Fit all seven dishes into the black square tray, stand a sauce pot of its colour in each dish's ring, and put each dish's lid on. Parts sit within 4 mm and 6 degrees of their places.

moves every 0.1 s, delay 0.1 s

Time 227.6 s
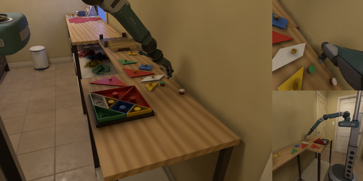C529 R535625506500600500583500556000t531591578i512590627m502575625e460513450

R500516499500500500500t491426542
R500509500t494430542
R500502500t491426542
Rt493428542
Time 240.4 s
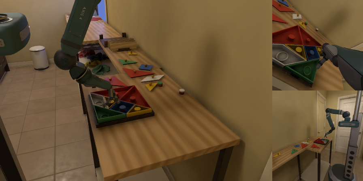C529 R465614425500600500597500524000t530593582i510609622m504549625e469479422

R517501521500495500500t493431540i504480506m500519502
R525502530500493500500t492426539i504474507m500522501
R531502537500492500500t494424540i504477505m500517500
R534502541500492500500t494428541i504484503m501510499
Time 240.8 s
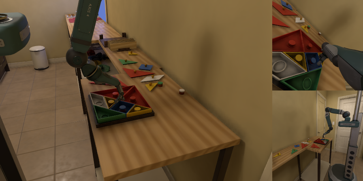C529 R474615436500600500594500533000t531592579i511596626m503568626e467477428

R536502543500492500500t494426542i503490502m501506500
R537501544500493500500t494426542m500505500
R536501545501494500500t491423543
R536502545501495500500t492425543i503490502
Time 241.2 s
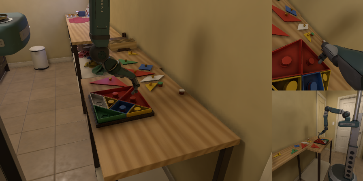C529 R490616455500600500590500543000t531592579i512594627m503573625e463475436

R536502543500495500500t494430542m500502501
R536502544500495499500t491425543
R536502544501496499500t492425542m499502500
R536502544501496499500t494428542m499502500
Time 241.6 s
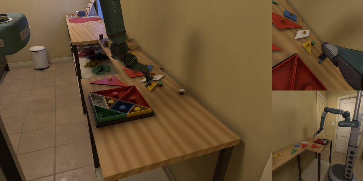C529 R506617474499600500587501550000t530592579i511594626m502574625e461479443

R536502543500496499500t494426542
R535502543500497500500t495427542m499501500
R535502542501497500500t491424543
R532502538t493428542
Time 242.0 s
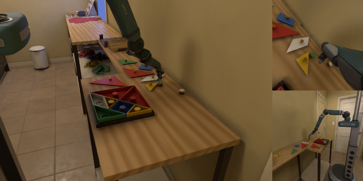C529 R523618496499600499583501555000t531592579i511593627m500575625e460493449

R526503531501498499500t492426542m501500500
R518506521t494425543
R510508512t493429542
R504506505t493428542
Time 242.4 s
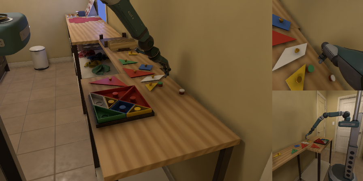C529 R531620505499600500582501557000t531592579i511592627m501575625e460503451

Rt494426542
Rt491424542
Rt493429542
Rt494427542
Rt493427542m501500500
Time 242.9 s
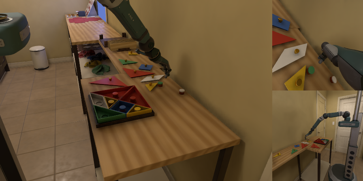C529 R532621506500600500582500557000t531591578i511592627m502575625e460506451

Rt491424543
Rt494426542
Rt491424542
Rt493429542
Rt492426542
Rt493427542
Rt492426543
Rt494425543
Rt494427542
Rt494425542
Rt491426542
Rt494428542
Rt491425542
Rt493429542
Rt493426543
Rt493427542
Rt493430542
Rt494428542
Rt495427542
Rt491425542
R500504498t491424542
R500513496t493428542
R501518496t493431542
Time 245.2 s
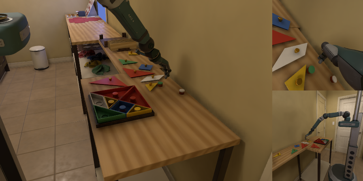C529 R532624505500600500583500556000t531591578i511591627m502575625e460508451

R501519498t494430542
R500514499t494427542
Rt492426542
Rt494427542
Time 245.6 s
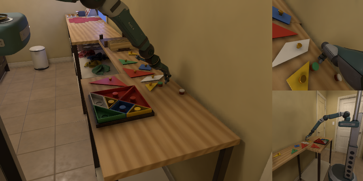C529 R532630505500600500583500556000t531591578i511591627m502575625e459514450

Rt491425542i503492501
Rt493430542
Rt493429542
R500500500t495427542i502494501
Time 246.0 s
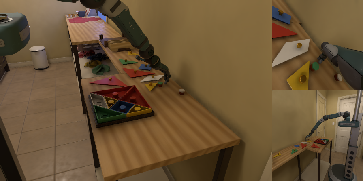C529 R532630505500600500583500556000t531591578i512588627m502575625e459514450

Rt491425542
Rt491424542
Rt491436543i504512498m502496500
Rt490447543i504512498
Rt490447542m501495500
Rt490447541m501495500
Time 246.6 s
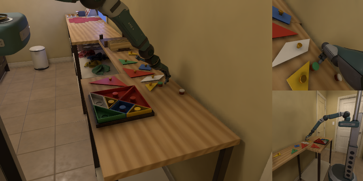C529 R532630505500600500583500556000t530592581i511600625m503572625e459514450

Rt490446540
Rt490446540m501495500
Rt490446540i505503500m501495500
Rt490446540m501495500
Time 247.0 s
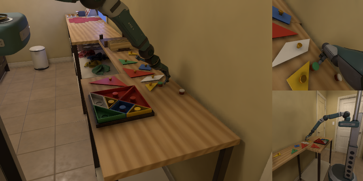C529 R532630505500600500583500556000t531593581i511602624m503566625e459514450

Rt490446539i505502500m500495500
Rt490446539i505501500m500495500
Rt490446540i505503500m500495500
Rt490446540m501495500
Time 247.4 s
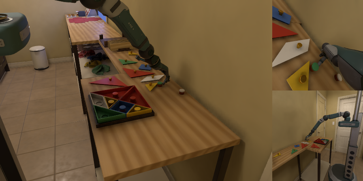C529 R532630505500600500583500556000t530593582i511607622m503560625e459514450

Rt491446539m501495500
Rt491446539m501495500
Rt491446539m500495500
Rt491446539m500495500
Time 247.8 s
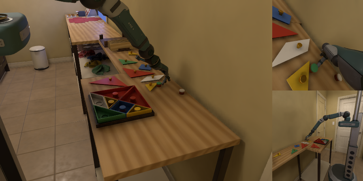C529 R532630505500600500583500556000t530593582i510609621m504554625e459514450

Rt491445539i506494503m500500499
Rt491445540i506493503m500498500
Rt491445540i506492503
Rt491445539
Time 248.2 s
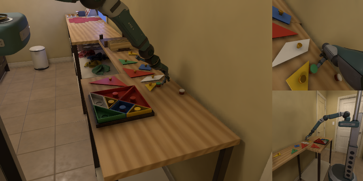C529 R532630505500600500583500556000t530593582i511604623m504552625e459514450

Rt491445540i505496502
Rt490445540
Rt490445540
Rt491445540i506501501m500499499
Rt491445540i506499502m500498499
Rt491445540i506497502m500499500
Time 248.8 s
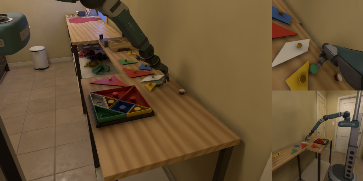C529 R532630505500600500583500556000t530593582i510605623m504550625e459514450

Rt490445539i506495502
Rt490445540i506498502
Rt490445539m500501500
Rt490445539
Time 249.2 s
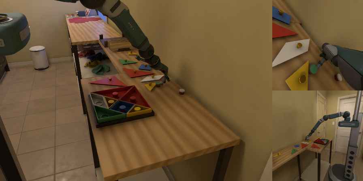C529 R532630505500600500583500556000t530593582i510607623m504550625e459514450

Rt490445539i507499501
Rt491445540m500499500
Rt491445540i506498502
Rt491445540
Rt491445540
Rt491445540
Rt491445540
Rt491445540
Rt491445540
Rt491445540
Rt491445540
Rt491445540
Rt491445540
Rt491445540
Rt491445540
Rt491445540
Rt491445540
Rt491445540
Rt491445540
Rt491445540
Rt491445540
Rt491445540
Rt491445540
Rt491445540
Rt491445540
Rt491445540
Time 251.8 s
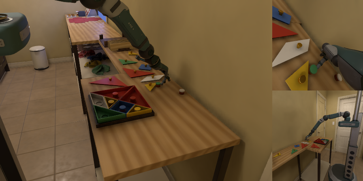C529 R532630505500600500583500556000t530593582i510609622m504550625e459514450

Rt491445540
R500495500t491445540
R500483500t491445540
R497474496500500500500t491445540
R490470488500501500500t491445540
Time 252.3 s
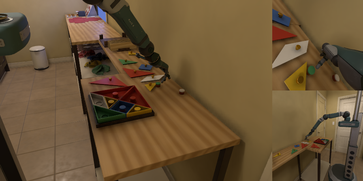C529 R532623504500600500583500556000t530593582i510609622m504549625e460506450

R481474478t491445540
R472486468500502501500t491445540
R466496460500503501500t491445540
R464500457499503501500t491445540
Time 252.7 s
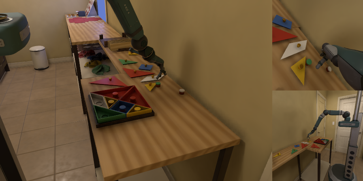C529 R520616491500600501584499554000t530593582i510609622m504549625e460488448

R464501458499503501500t491445540
R464501457500504501500t491445540
R465501457500504500500t491445540
R464501457499504501500t491445540
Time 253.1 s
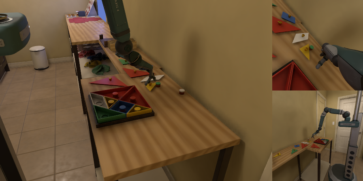C529 R505616473501600501587499549000t530593582i510609622m504549625e461479443

R464501457499504501500t491445540
R464501458500505501500t491445540
R465501457500506501500t491445540
R465501457499506500500t491445540
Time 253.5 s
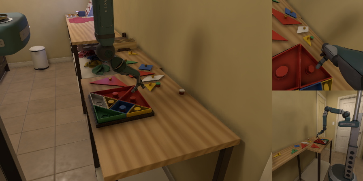C529 R489616454500600501591500542000t530593582i510609622m504549625e463475437

R465501458499506500500t491445540
R465501458500507501500t491445540
R466501458500508501500t491445540
R468501461500508500500t491445540
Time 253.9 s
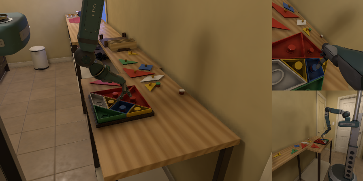C529 R474616436500600501595500532000t530593582i510609622m504549625e467478429

R473503467500507500500t491445540
R483508478499505500500t491445540
R492510488t491445540
R497506495500501501500t491445540
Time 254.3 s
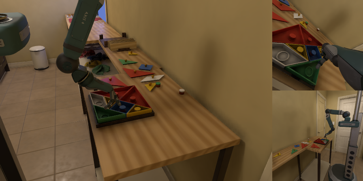C529 R466618426500600500597500525000t530593582i510609622m504549625e470483424

Rt491445540
R500500499500500500500t491445540
Rt491445540
Rt491445540
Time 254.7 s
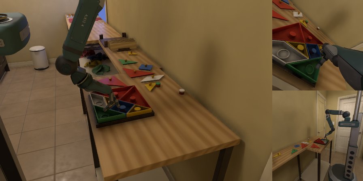C529 R465619425500600500597500524000t530593582i510609622m504549625e470485423

Rt491445540
Rt491445540
Rt491445540
Rt491445540
Rt491445540
Rt491445540
Rt491445540
Rt491445540
Rt491445540
Rt491445540
Rt491445540
Rt491445540
Rt491445540
Rt491445540
Rt491445540
R500496500t491445540
R500487500t491445540
R500483500t491445540
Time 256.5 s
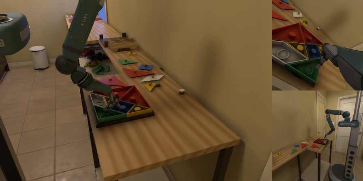C529 R465617425500600500597500524000t530593582i510609622m504549625e470482423

R500490500t491445540
R500497500t491445540
Rt491445540
Rt491445540
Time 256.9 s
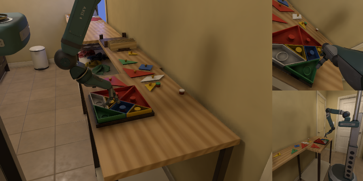C529 R465614425500600500597500524000t530593582i510609622m504549625e469479422

Rt491445540
Rt491445540
Rt491445540
Rt491445540
Rt491445540
Rt491445540
Rt491445540
Rt491445540
Rt491445540
Rt491445540
Rt491445540
Rt491445540
Rt491445540
Rt491445540
Rt491445540
Rt491445540
Rt491445540
Rt491445540
Rt491445540
Rt491445540
Rt491445540
Rt491445540
Rt491445540
Rt491445540
Rt491445540
Rt491445540
Rt491445540
Rt491445540
Rt491445540
Rt491445540
Rt491445540
Rt491445540
Rt491445540
Rt491445540
Rt491445540
Rt491445540
Rt491445540
Rt491445540
Rt491445540
Rt491445540
Rt491445540
Rt491445540
Rt491445540
Rt491445540
Rt491445540
Rt491445540
Rt491445540
Rt491445540
Rt491445540
Rt491445540
Rt491445540
Rt491445540
Rt491445540
Rt491445540
Rt491445540
Rt491445540
Rt491445540
Rt491445540
Rt491445540
Rt491445540
Rt491445540
Rt491445540
Rt491445540
Rt491445540
Rt491445540
Rt491445540
Rt491445540
Rt491445540
Rt491445540
Rt491445540
Rt491445540
Rt491445540
Rt491445540
Rt491445540
Rt491445540
Rt491445540
Rt491445540
Rt491445540
Rt491445540
Rt491445540
Rt491445540
Rt491445540
Rt491445540
Rt491445540
Rt491445540
Rt491445540
Rt491445540
Rt491445540
Rt491445540
Rt491445540
Rt491445540
Rt491445540
Rt495448540i504499501m500502500
Rt514463532i500499500
Rt524478521
Rt519489508i501499500m500502500
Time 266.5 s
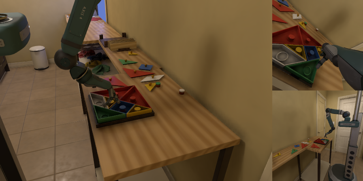C529 R465614425500600500597500524000t546588589i511606623m504551625e469479422

Rt507501495i501502499
Rt509494501m500502500
Rt509495500i501503499m500502500
Rt509495500i502503499
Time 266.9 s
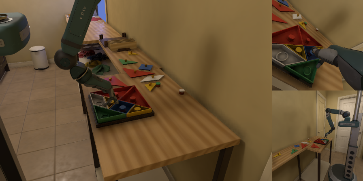C529 R465614425500600500597500524000t558578594i512603624m504552625e469479422

Rt509495500m501502500
Rt509495499i502502499
Rt508496499i502502500m500502500
Rt508495499i502502500m500502500
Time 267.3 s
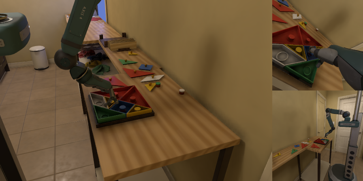C529 R465614425500600500597500524000t569571596i514602625m505554625e469479422

Rt508495499i502502500m500502500
Rt508496498i502502499m500502500
Rt504487506m500508502
Rt487460524i503502500m500523504
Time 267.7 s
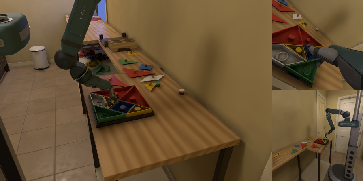C529 R465614425500600500597500524001t580565593i517604624m505557625e469479422

Rt454437531i503501500m500543501
Rt437440522
Rt454462507
Rt475481498i501500500m500512497
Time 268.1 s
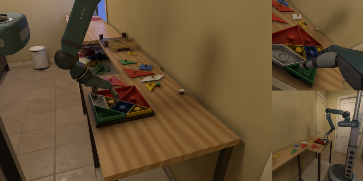C529 R465614425500600500597500524077t542508626i520606624m505595628e469479422

Rt490491497
hold
hold
hold
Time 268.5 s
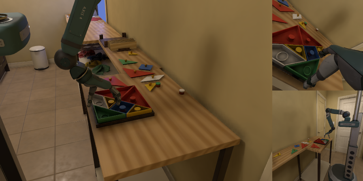C529 R465614425500600500597500524096t516489623i521605624m505606625e469479422

hold
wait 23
R509501510500497500500t500504501i500497501m500496500
R518501522500494500500t500518501i500484501m500487500
R527502533500492500500t500517501i500484501m500487500
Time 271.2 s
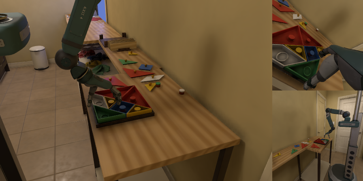C529 R467614427500600500597500526096t515489623i521605624m505606625e469478424

R533502541500491500500t500514500i500488500m500487500
R537502545500491500500t500513500i500489500m500487501
R538502547501492500500t500513500i500488500m500488500
R538502548501493500500t500508500i500489500m500488500
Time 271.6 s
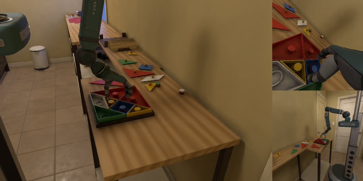C529 R482616446500600500592500540060t515511624i521584625m505586625e463475435

R538502549500493500500t500504500i500495500m500495500
R539502548500494500500t500502500i500497500m499495500
R539502548501495499500i500497500m499500500
R538502548501495499500t501511499i500491499m500496500
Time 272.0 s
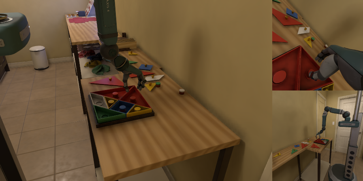C529 R499617467499600500588501548045t515517624i521576625m504578625e461478443

R538502548500495500500t500503500i500497500m500498500
R539502548500496500500t500499500i500502500
R538502547501497499500
R535502544501497499500
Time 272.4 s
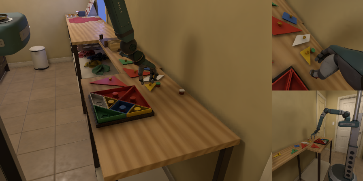C529 R516618489499600499584501554039t515520624i521573625m504575625e460489448

R530503538501497499500
R522506527
R513509516
R506506507
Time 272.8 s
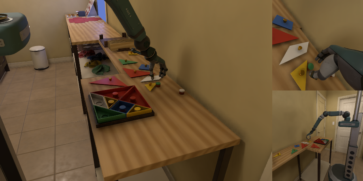C529 R527619503499600500582501557042t515519624i521575625m504575625e460499451

hold
hold
hold
R501509498
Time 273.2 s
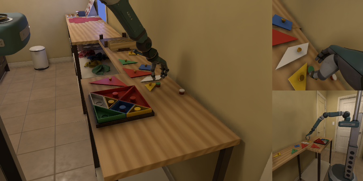C529 R529621504500600500582500557042t515519624i521575625m504575625e460502451

R501518496
R500521497
R500517499
R500510500
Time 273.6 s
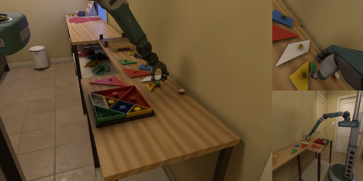C529 R529628503500600500582500557042t515519624i521575625m504575625e460510451

hold
hold
hold
Rt500504500i500495500m500495500
hold
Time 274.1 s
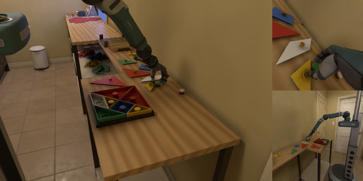C529 R529630504500600500582500557042t515519624i521575625m504575625e459511451

Rt500504500i500495500m500495500
Rt500503500i500495500m500495500
Rt500503500i500495500m500495500
Rt500503500i500495500m500495500
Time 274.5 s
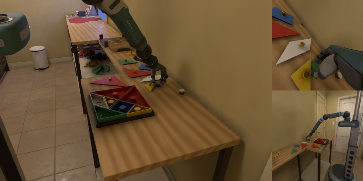C529 R529629504500600500582500557030t516523624i521568625m504568625e459511451

Rt500504500i500495500m500495500
Ri500495500m500495500
Rt500501500i500495500m500495500
Rt500502500i500499500m500500499
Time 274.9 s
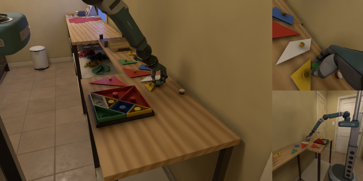C529 R529629504500600500582500557023t516525624i521563626m504563626e459511451

Rt500506499i500497499m500500499
Rt500508498
Rt500509498i500495498m500497499
Rt500506499i500496499m500497500
